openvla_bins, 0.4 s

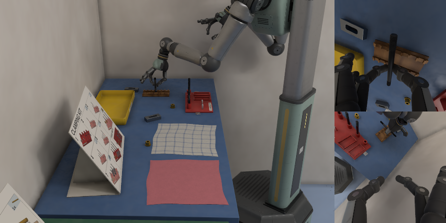R 252 -442 2161, -58 70 41, -63 -71 33, 24, tips 0 -22 145, 23 103 129, 0 20 147, -23 100 131. L -67 -161 2169, -27 92 28, 95 21 21, 5, tips 0 13 143, 23 -84 143, 0 -10 145, -23 -80 144. Base. Camera 1699, -2 -90 -43

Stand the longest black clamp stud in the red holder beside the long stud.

128 128 128 128 128 128 50 128 128 128 128 128 128 128 128 128 128 128 128 170 114 111 204 78 153 0 128 128 128 128 132 130 128 128 128 128 129 128 128 128 128
